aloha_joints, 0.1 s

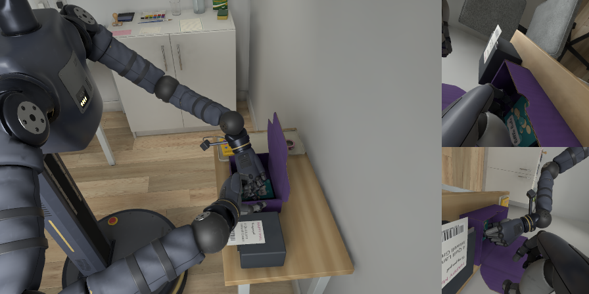R joints 16 62 -26 107 113 -40 -129, 534 -233 161, 82 29 -50, -33 94 0, 20, tips 15 22 124, 15 71 125, 6 44 75, -10 40 66, -21 39 59. L joints 42 7 -58 75 49 -53 -49, 558 -98 19, 37 -2 -93, 0 100 -2, 48, tips 14 -2 124, 15 -86 125, 6 -45 62, -10 -43 56, -22 -41 51. Torso joints 689. Base. Camera 432 -678 755, 3 73 -68, 100 -8 -4
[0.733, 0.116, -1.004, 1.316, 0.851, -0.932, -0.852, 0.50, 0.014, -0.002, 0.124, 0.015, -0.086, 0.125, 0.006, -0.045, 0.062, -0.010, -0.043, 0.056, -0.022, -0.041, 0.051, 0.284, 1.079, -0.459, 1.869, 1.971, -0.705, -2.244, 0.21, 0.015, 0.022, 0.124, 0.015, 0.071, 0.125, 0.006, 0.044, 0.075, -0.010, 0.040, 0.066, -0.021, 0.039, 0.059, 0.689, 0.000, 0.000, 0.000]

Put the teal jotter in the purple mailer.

[0.729, 0.116, -1.005, 1.315, 0.850, -0.928, -0.853, 0.34, 0.015, -0.019, 0.124, 0.017, -0.071, 0.124, 0.006, -0.045, 0.062, -0.010, -0.043, 0.056, -0.021, -0.041, 0.051, 0.283, 1.079, -0.459, 1.869, 1.972, -0.705, -2.245, 0.21, 0.015, 0.022, 0.124, 0.015, 0.072, 0.125, 0.006, 0.044, 0.075, -0.010, 0.040, 0.066, -0.021, 0.039, 0.059, 0.689, 0.000, 0.000, 0.000]
